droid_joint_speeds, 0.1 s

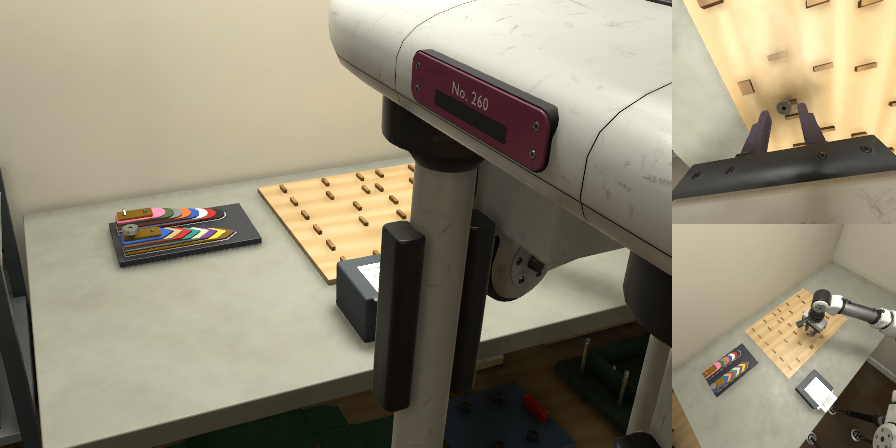R joints 79 90 -82 109 93 -98 -58, 667 -196 75, -1 0 -100, 100 -2 -1, 38. Torso joints 611. Base. Camera -343 438 620, 82 -35 -45, -39 -92 1

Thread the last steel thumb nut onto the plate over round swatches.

[0.00, 0.00, 0.00, 0.00, 0.00, 0.00, 0.00, 0.66, 0.000, 0.000, 0.000, 0.00]
